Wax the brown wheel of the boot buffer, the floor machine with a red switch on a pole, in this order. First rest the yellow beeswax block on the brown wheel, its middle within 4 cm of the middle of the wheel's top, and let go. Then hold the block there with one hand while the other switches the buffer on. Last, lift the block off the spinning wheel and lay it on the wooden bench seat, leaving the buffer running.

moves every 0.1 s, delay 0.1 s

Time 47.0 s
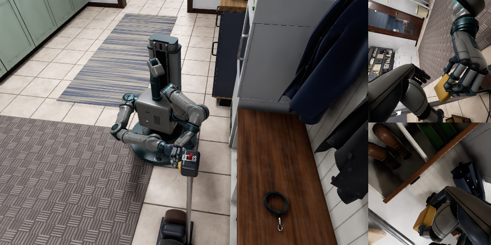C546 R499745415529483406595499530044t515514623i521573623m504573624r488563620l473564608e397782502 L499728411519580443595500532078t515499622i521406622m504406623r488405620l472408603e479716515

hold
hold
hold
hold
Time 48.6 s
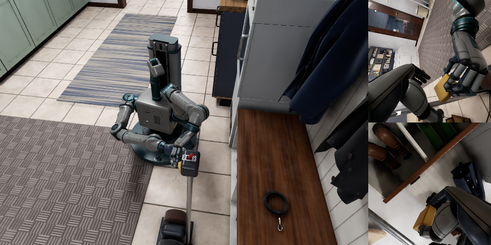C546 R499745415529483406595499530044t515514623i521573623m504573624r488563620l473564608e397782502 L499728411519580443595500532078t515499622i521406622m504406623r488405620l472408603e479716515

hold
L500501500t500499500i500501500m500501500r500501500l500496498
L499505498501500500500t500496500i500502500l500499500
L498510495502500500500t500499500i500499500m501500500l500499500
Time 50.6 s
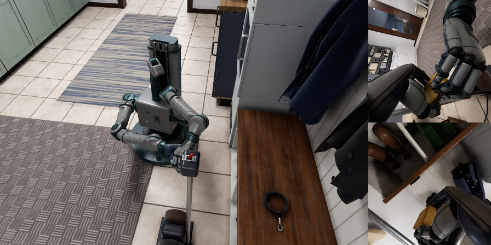C546 R499745416530483406595499530044t515514623i521573623m504573624r488563620l473564608e397782502 L498739407519582446595500532051t515486622i521419623m504420623r488423620l472417606e479717512

Lt500497500i500499500r500505500l500503501
Lr500505500l500504501
Lt499497500i500499500r500506500l500505501
Li500499500r500506500l500505501
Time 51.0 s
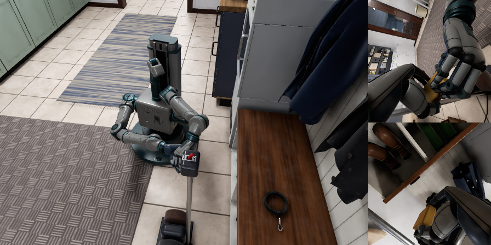C546 R499745415529483406595499530044t515514623i521573623m504573624r488563620l473564608e397782502 L498739407519582446595500532049t516483622i521418623m504419623r488429620l472422607e479717512

Lt500501500r500499500l500499500
Lt501493498i500504500m500504499r500491500
Lt501484496i499509500m500507499
Lt502478494i499512499m500508498
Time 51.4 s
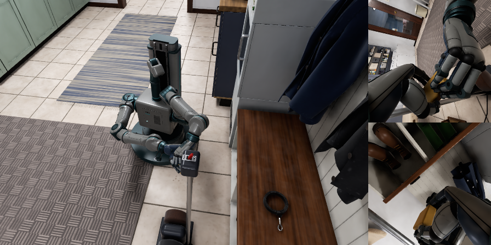C546 R499745415529483406595499530044t515514623i521573623m504573624r488563620l473564608e397782502 L499739407519582446595500532047t515481622i521418623m504419623r487427620l472422607e479717512

Lt501480495
Lt502478494i500512499m500510498r500502500l500502500
hold
hold
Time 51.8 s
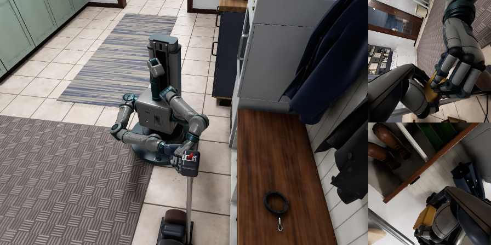C546 R499745415529483406595499530044t515514623i521573623m504573624r488563620l473564608e397782502 L499739407519582446595500532045t515480622i521420623m504420623r487424620l472423607e479717512

hold
hold
hold
hold
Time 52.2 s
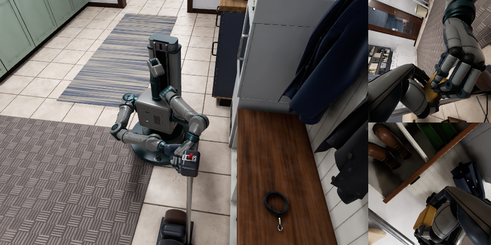C546 R499745415529483406595499530044t515514623i521573623m504573624r488563620l473564608e397782502 L499739407519582446595500532045t515480622i521420623m504420623r487425620l472424607e479717512

hold
hold
hold
hold
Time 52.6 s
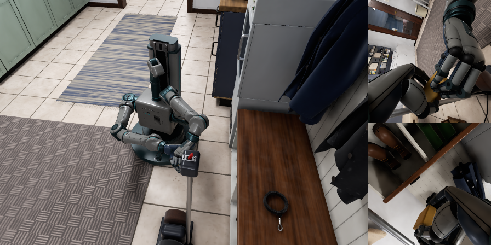C546 R499745415529483406595499530044t515514623i521573623m504573624r488563620l473564608e397782502 L499739407519582446595500532045t515480622i521420623m504420623r487425620l472424607e479717512

hold
hold
hold
hold
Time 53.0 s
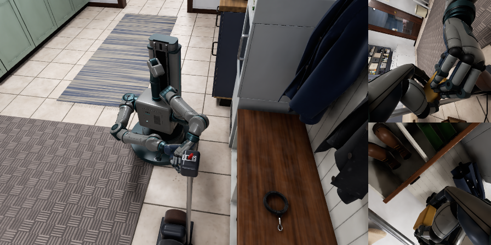C546 R499745415529483406595499530044t515514623i521573623m504573624r488563620l473564608e397782502 L499739407519582446595500532045t515480622i521420623m504420623r487425620l472424607e479717512

hold
hold
hold
hold
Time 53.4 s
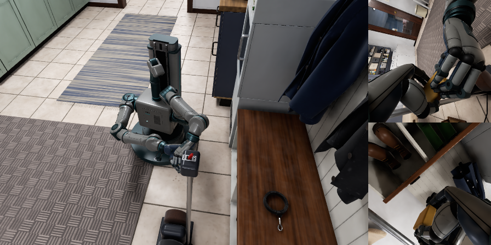C546 R499745415529483406595499530044t515514623i521573623m504573624r488563620l473564608e397782502 L499739407519582446595500532045t515480622i521420623m504420623r487425620l472424607e479717512

hold
hold
hold
hold
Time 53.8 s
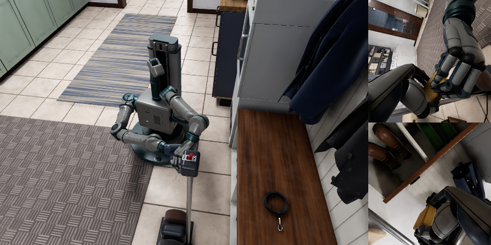C546 R499745415529483406595499530044t515514623i521573623m504573624r488563620l473564608e397782502 L499739407519582446595500532045t515480622i521420623m504420623r487425620l472424607e479717512

hold
hold
Lt501478494
hold
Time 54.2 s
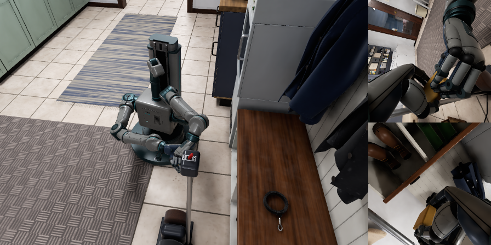C546 R499745415529483406595499530044t515514623i521573623m504573624r488563620l473564608e397782502 L499739407519582446595500532045t515480622i521420623m504420623r487425620l472424607e479717512

hold
R500500501t500512498i500491499m500494499
Rt500499500i500499500m500499500
R500500501t500498500i500502500m500502500r500502500l500502500
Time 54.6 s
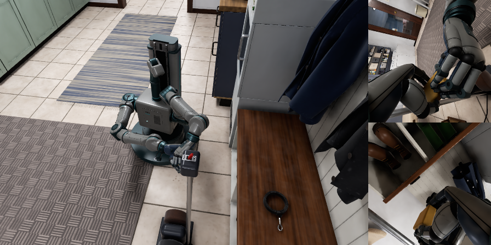C546 R499745416529483406595499530045t515513623i521573624m504574624r488563620l473564608e397782502 L499739407519582446595500532045t515480622i521420623m504420623r487425620l472424607e479717512

Rt500496500i500504500m500504500r500505500l500505500
Rt500493499i500513499m500510499r500512500l500514499
R499500501t500484498i500522497m500521498r500530500l499527495
R498502504t500486499i500520497m500519499r500529500l498526494
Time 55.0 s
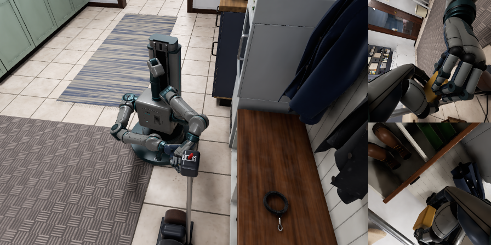C546 R499745416529483406595499530060t515507622i521582623m504581624r488572620l473574608e397782502 L498739407519582446595500532045t515480622i521420623m504420623r487425620l472424607e479717512

R497504509t500493500i500511498m500513499r500521499l500517494 L500499499
R495506516l500507497 L502494496
R492508523 L505489493
R486509530t500501500 L512485491501497501500
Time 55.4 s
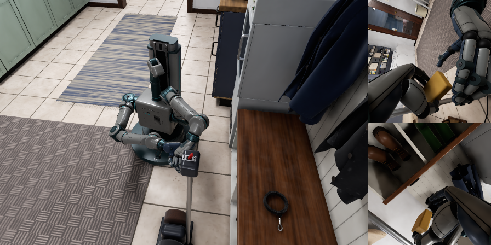C546 R497746420529483406595499530086t515496622i521597621m504597623r488597619l472595601e395786502 L499738406519582446595500532045t515480622i521420623m504420623r487425620l472424607e479717511

R481510534 L519484492502493502500
R473509536 L529491499503488503500e505505487
R468507537 L536499506503485504500e501504492
R469505532 L539505510504483504500
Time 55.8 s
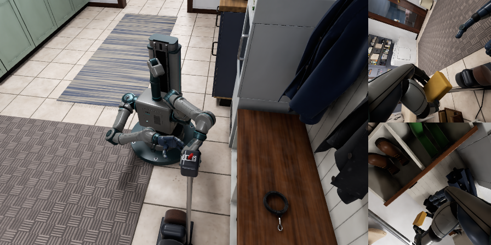C546 R487751436529482406596499530085t515497622i521597621m504598623r488598619l472596601e385799506 L509733404522585452590501544045t515480622i521420623m504420623r487425620l472424607e484718505

R474504526 L540506511504483504500
R479504520e480509512 L540507511504483504500e501503493
R486503514e487507509 L540507511504483504500e501505489
R493502507e493503504 L539506511504483504500e505504491
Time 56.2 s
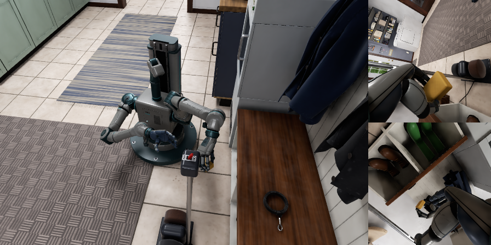C546 R476752447529482406596499530085t515497622i521597621m504598623r488598619l472596601e373805512 L527736409528589464575504566045t515480622i521420623m504420623r487425620l472424607e485719503

Re498501501 L539506511504483504500
L540507511505483504500
R500499500 L542508511505483504500
L546508512504483504500
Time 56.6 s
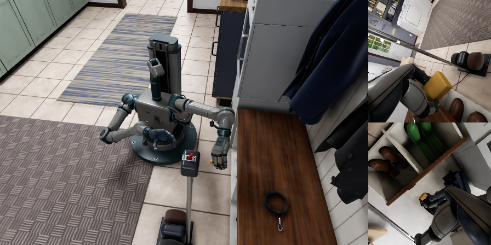C546 R475753448529482406596499530085t515497622i521597621m504598623r488598619l472596601e372806513 L545739414529593478556503583045t515480622i521420623m504420623r487425620l472424607e489721499

L548509511503485503500
L551509511503488502500
L550510510502492502500
L550510509501495501500e536509490
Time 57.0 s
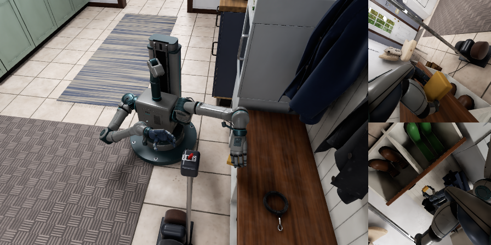C546 R475752448529482406595499530085t515497622i521597621m504598623r488598619l472596601e372806513 L567743419528595488538500593045t515480622i521420623m504420623r487425620l472424607e499722495

L549510507501497500500
L549512507
L546513507e540515497
L535516505e528515495
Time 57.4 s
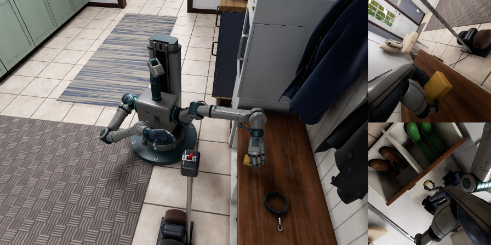C546 R475752448529482406595499530085t515497622i521597621m504598623r488598619l472596601e372806513 L589748422527596491534500594045t515480622i521420623m504420623r487425620l472424607e517727492

L523519502
L512517501
L504514501
L500508501
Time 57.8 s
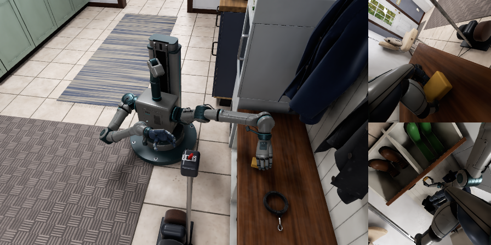C546 R475752448529482406596499530085t515497622i521597621m504598623r488598619l472596601e372806513 L598756423527596490534500594045t515480622i521420623m504420623r487425620l472424607e525732490

hold
hold
hold
hold
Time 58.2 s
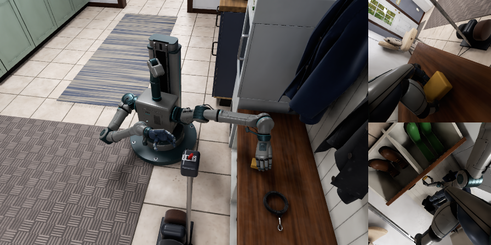C546 R475752448529482406596499530085t515497622i521597621m504598623r488598619l472596601e372806513 L598757423528596490534500594045t515480622i521420623m504420623r487425620l472424607e524732490

hold
hold
hold
hold
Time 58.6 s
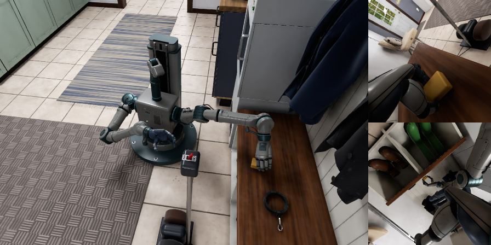C546 R475752448529482406596499530085t515497622i521597621m504598623r488598619l472596601e372806513 L598757423528596490534500594045t515480622i521420623m504420623r487425620l472424607e524732490

hold
hold
hold
hold
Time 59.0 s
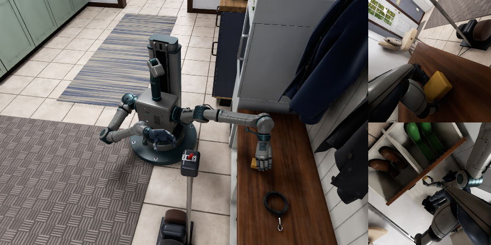C546 R475752448529482406596499530085t515497622i521597621m504598623r488598619l472596601e372806513 L598757423528596490534500594045t515480622i521420623m504420623r487425620l472424607e524732490

hold
hold
hold
hold
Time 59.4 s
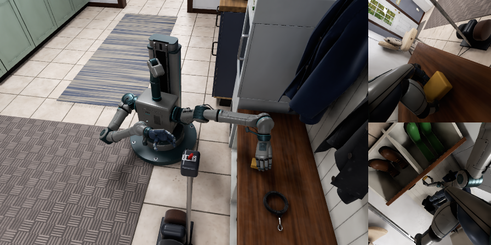C546 R475752448529482406596499530085t515497622i521597621m504598623r488598619l472596601e372806513 L598757423528596490534500594045t515480622i521420623m504420623r487425620l472424607e524732490

hold
hold
hold
hold
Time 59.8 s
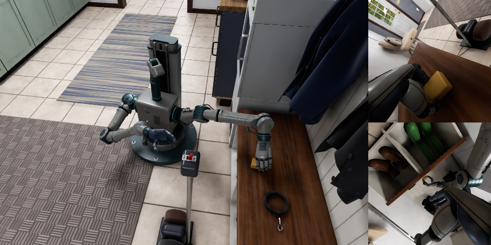C546 R475752448529482406596499530085t515497622i521597621m504598623r488598619l472596601e372806513 L598757423528596490534500594045t515480622i521420623m504420623r487425620l472424607e524732490

Lt500479494
hold
hold
hold
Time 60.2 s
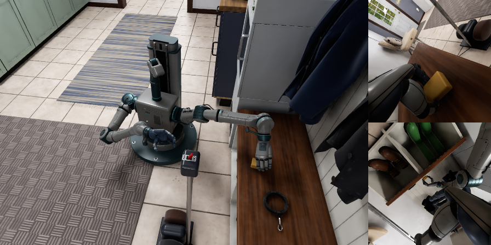C546 R475752448529482406596499530085t515497622i521597621m504598623r488598619l472596601e372806513 L598757423528596490534500594045t514480622i521420623m504420623r487425620l472424607e524732490

hold
hold
hold
hold
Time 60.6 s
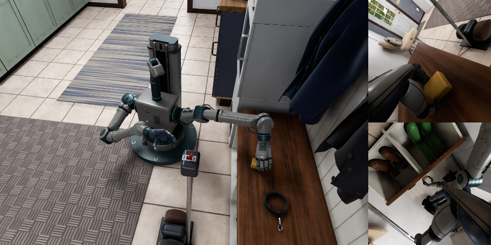C546 R475752448529482406596499530085t515497622i521597621m504598623r488598619l472596601e372806513 L598757423528596490534500594045t514480622i521420623m504420623r487425620l472424607e524732490

hold
hold
hold
Lt502479495m501510499
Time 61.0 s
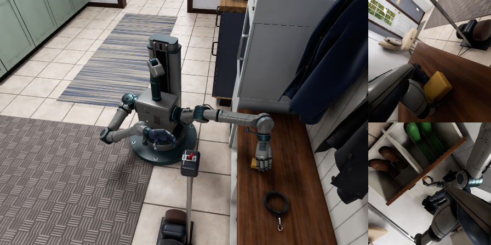C546 R475752448529482406596499530085t515497622i521597621m504598623r488598619l472596601e372806513 L598757423528596490534500594045t514480622i521420623m504420623r487425620l472424607e524732490

hold
hold
hold
hold
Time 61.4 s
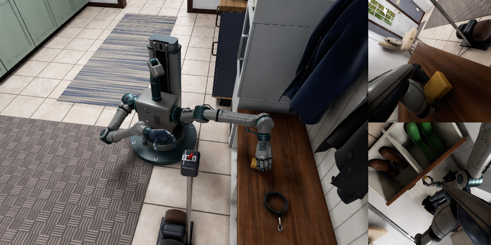C546 R475752448529482406596499530085t515497622i521597621m504598623r488598619l472596601e372806513 L598757423528596490534500594045t514480622i521420623m504420623r487425620l472424607e524732490

hold
hold
L500502500
L500504500
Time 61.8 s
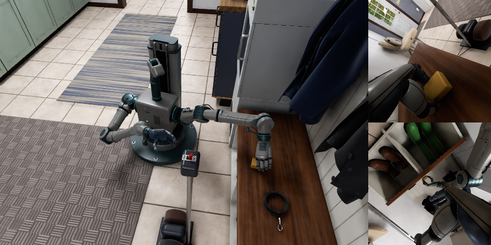C546 R475752448529482406596499530085t515497622i521597621m504598623r488598619l472596601e372806513 L598757423528596490534500594045t514480622i521420623m504420623r487425620l472424607e524732490

L500504500
L500504500
L500505500
L500505500
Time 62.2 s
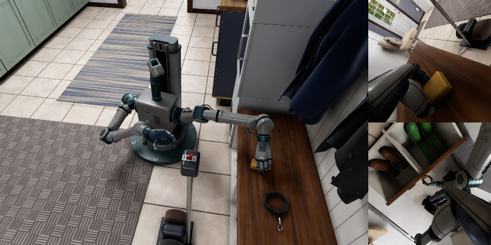C546 R475752448529482406596499530085t515497622i521597621m504598623r488598619l472596601e372806513 L598759423528596490534500594045t514480622i521420623m504420623r487425620l472424607e524732489

L500505500t503479494m500510498
L500505500
L500506500
L500500500
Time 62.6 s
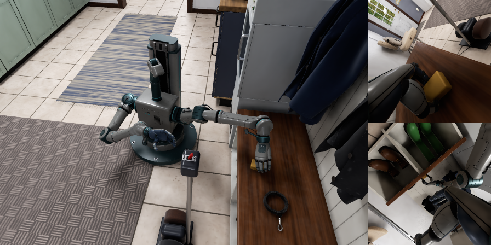C546 R475752448529482406596499530085t515497622i521597621m504598623r488598619l472596601e372806513 L598760423528595490534500594045t514480622i521420623m504420623r487425620l472424607e523732489

hold
hold
hold
hold
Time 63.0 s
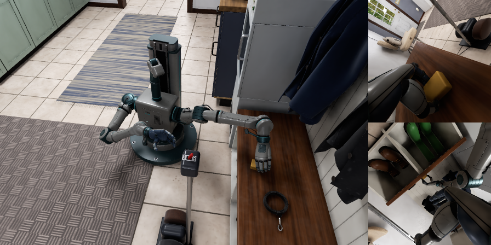C546 R475752448529482406596499530085t515497622i521597621m504598623r488598619l472596601e372806513 L597760423528596490534500594045t515480622i521420623m504420623r487425620l472424607e523732489

hold
L500500499t501489498i500506500m500505499
L500499499t499500500i500501500m500501500
L500499500t500502500i500498500m500498500r500498500l500498500
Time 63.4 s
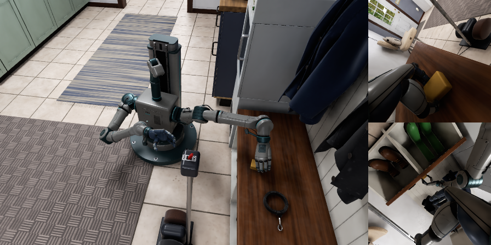C546 R475752448529482406596499530085t515497622i521597621m504598623r488598619l472596601e372806513 L598760423528596490534500594046t515480622i521419623m504419623r487426620l472424607e523732489

Lt500504500i500496500m500496500r500495500l500496500
Lt500513500i500492500m500489500r500486500l501488497
L500499500t500522500i500480497m500479500r500475500l500479493
L499493500t500525500i500481496m500481500r500477500l499478491
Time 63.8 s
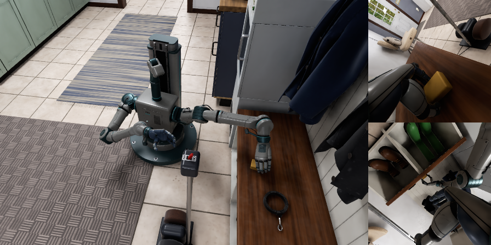C546 R475752448529482406596499530085t515497622i521597621m504598623r488598619l472596601e372806513 L598760423528596490534500594062t515489622i521413623m504412624r487416620l473416606e523732489

L498486500m500487499l499486494
L495477500
L491470500r500497499
L480463498
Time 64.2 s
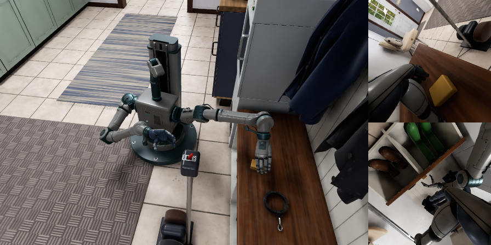C546 R475752448529482406595499530085t515497622i521597621m504598623r488598619l472596601e372806513 L596752423528596490534500594093t515510622i521396619m504395623r487397620l472398598e524731490

L471462496
L467463496t500499500r500499500
L470470497
L476476497
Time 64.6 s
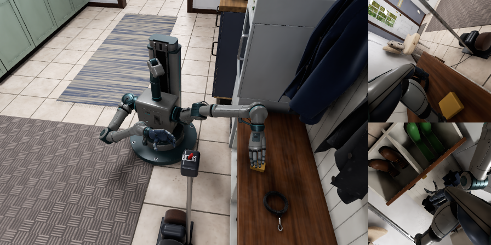C546 R475752448529482406596499530085t515497622i521597621m504598623r488598619l472596601e372806513 L584736422528596490534500594093t515510622i521396619m504395623r487395619l472398598e521729492

L482482497
L490490498
hold
L500501500
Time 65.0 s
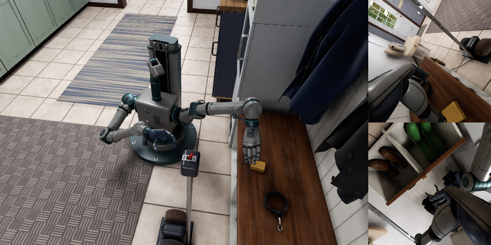C546 R475752448529482406596499530085t515497622i521597621m504598623r488598619l472596601e372806513 L577730421528596490534500594093t515510622i521396619m504395623r487394619l472398598e518727492

hold
hold
hold
hold
